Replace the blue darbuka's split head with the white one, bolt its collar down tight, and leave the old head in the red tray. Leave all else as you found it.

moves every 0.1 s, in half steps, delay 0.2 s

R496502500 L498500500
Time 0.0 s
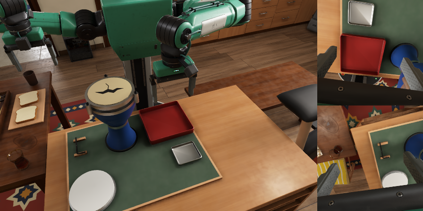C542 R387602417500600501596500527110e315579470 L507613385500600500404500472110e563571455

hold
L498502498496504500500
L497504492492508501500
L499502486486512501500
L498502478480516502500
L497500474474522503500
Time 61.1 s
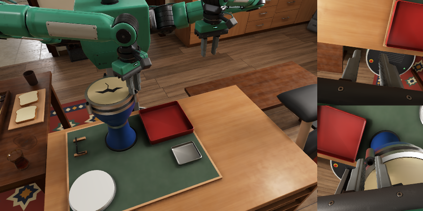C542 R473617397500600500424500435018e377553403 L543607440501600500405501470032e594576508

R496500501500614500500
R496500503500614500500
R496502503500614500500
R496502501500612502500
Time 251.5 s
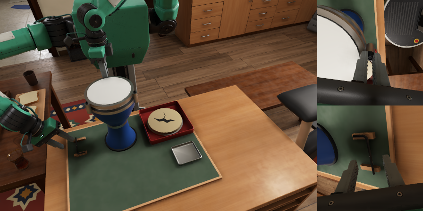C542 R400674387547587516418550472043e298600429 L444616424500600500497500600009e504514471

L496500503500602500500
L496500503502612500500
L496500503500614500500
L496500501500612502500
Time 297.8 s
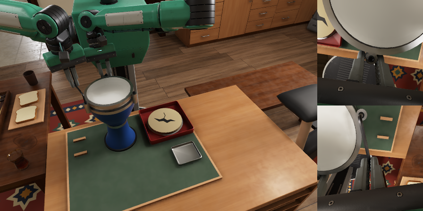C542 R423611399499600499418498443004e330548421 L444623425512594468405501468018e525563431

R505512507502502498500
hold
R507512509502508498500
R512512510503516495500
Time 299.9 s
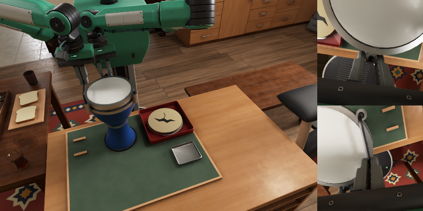C542 R430610402499600499402499481004e338541422 L444623425512594468405501468018e525563431

R505512505502500498500
R501512504502496498500
R497512505501492496513
R497510505501494496500
R498508502
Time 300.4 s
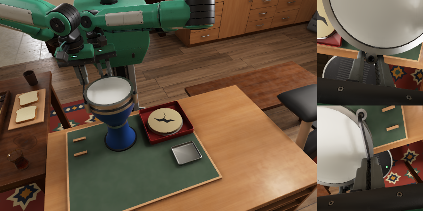C542 R430611402499600499402499481004e337541422 L444623425512594468405502468018e525563431

hold
hold
R498502498
R499502490
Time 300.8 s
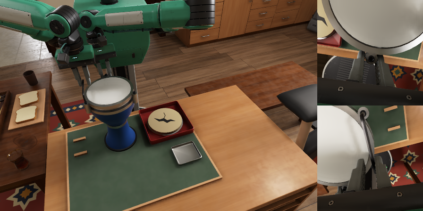C542 R430612403500600500403500478017e336542421 L444623425512594468405501468018e525563431

R503502477
R505500467
R505502461
R503502465
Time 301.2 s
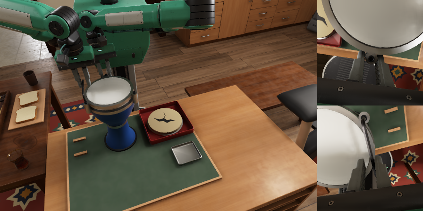C542 R430612400501600500402501478017e337543420 L444623425512594468405501468018e525563431

R501502482
hold
hold
hold
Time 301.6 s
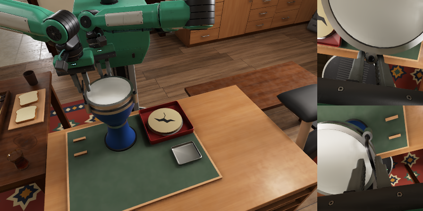C542 R432612393500600500402501478017e339544418 L444623425512594468405501468018e525563431

hold
hold
R494500503
hold
hold
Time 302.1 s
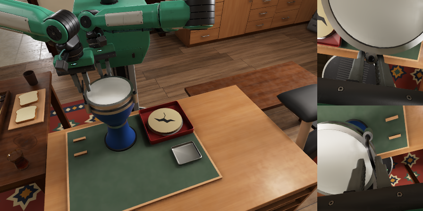C542 R432612393500600500402500478017e339544418 L444623425512594468405501468018e525563431

R496502501
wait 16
R496502501500500500483
R494500501
R492500501
L494500501
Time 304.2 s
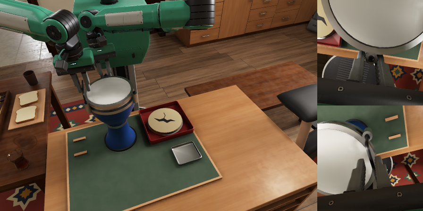C542 R432612393500600500402500478012e339544418 L444623425512594468405501468018e525563431

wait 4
R496500503
R494496503500500500500
R494492503500498500500
R496484503e527482502
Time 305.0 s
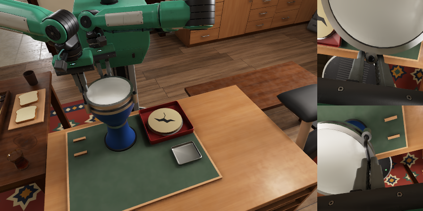C542 R431612393500600500403500477004e339544418 L444623425512594468405501469018e525563431

R496478503498496498500
R496488503500480498500
R496498503500462500500
R496502501500444500500
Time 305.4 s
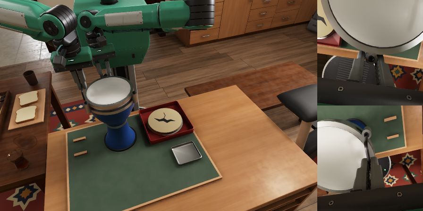C542 R431609393500600500403500475004e339543420 L444623425512594468405501468018e524563431

R496502501500434500500e523510478
R494498499500440500500
R490494497500452500500
R480494489500460498500
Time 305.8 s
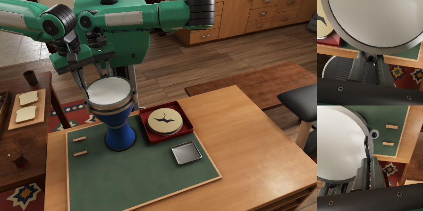C542 R431608393500600500419500442004e338546417 L444623425512594468405501468018e524563431

R471494482500462498500
R467498479500462500500
R467500479498460500500
R476504485498460500500e511504490
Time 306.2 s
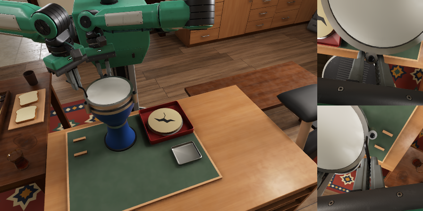C542 R427607391501600501445501417004e334551416 L444623425512594468405501468018e524563431

R483504492500464500500e519500489
R492504497500478500500
R496504501500492500500
hold
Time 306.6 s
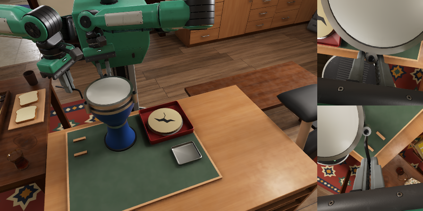C542 R423607388500600501469501405004e331554416 L444623425512594468405501468018e525563431

hold
R496500501
hold
hold
L506520485499498496500
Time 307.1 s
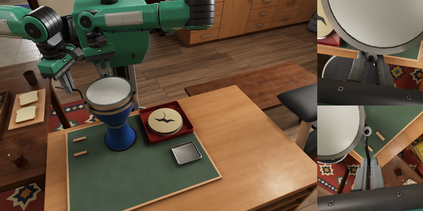C542 R423607387500600501470501404004e331554415 L444623425512594468405501468018e524563431

L486486498501508508520
hold
hold
hold
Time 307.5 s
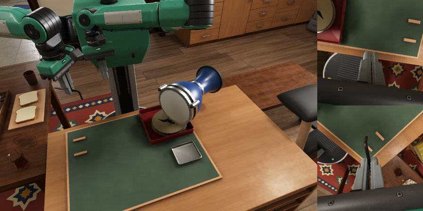C542 R423608386500600501470501405004e331555415 L442620426510595470405500469010e524562431

R496502503
hold
hold
hold
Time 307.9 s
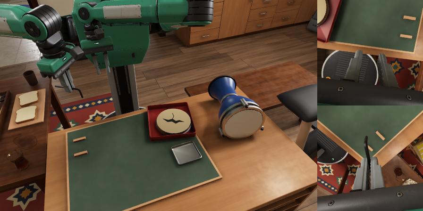C542 R423607388500600500470500404004e331554416 L441618429508595469405499470026e524561432

hold
hold
hold
hold
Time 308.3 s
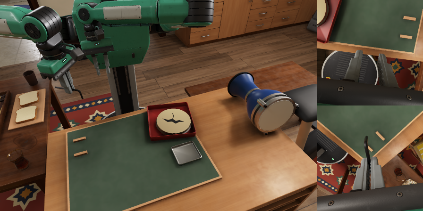C542 R423607388500600501470501404004e331554415 L441618429508595469405499470026e524561432

E511499
E535498
E569496
E602495
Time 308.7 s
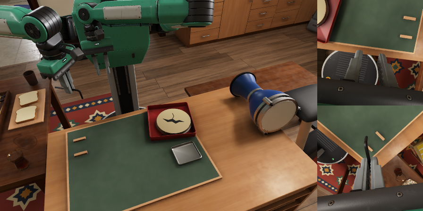C542 R423607387500600501470501405004e331554415 L441618428508595469405499470026e524561432

E627493
E639493
E635493
E617494
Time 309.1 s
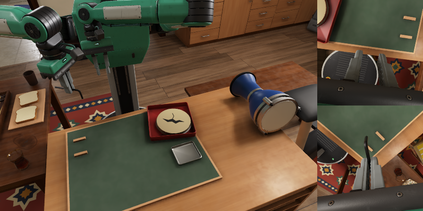C542 R423607387500600501470501405004e331554415 L441618429508595469405499470026e524561432

E587495
hold
hold
hold
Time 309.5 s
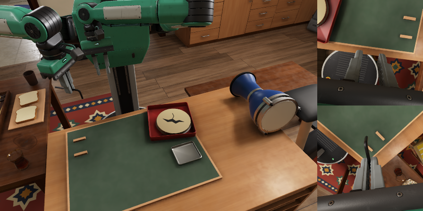C542 R423607387500600501470501404004e331554415 L441618429508595469405499470026e524561432

hold
hold
hold
hold
L508496503501484501500
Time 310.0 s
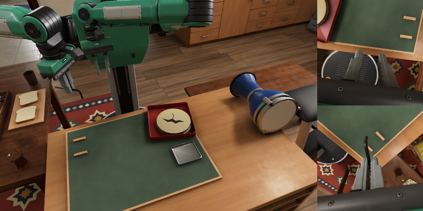C542 R423607387500600501470501405004e331554415 L441618428508595469405499470026e524561432

L524490505504468502500
L546482506504460502500
L565476506504460502500
L580474508504462502500
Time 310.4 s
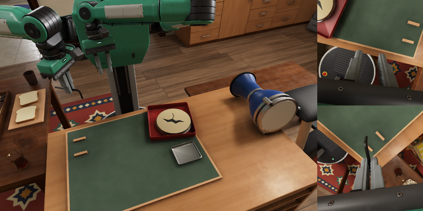C542 R423607387500600501470501405004e331554415 L444617429511595472408498460026e525560432

L590476507504462502500
L598482503504460502500
L603490500506460503500e623512572
L606496498504462504500e623498593
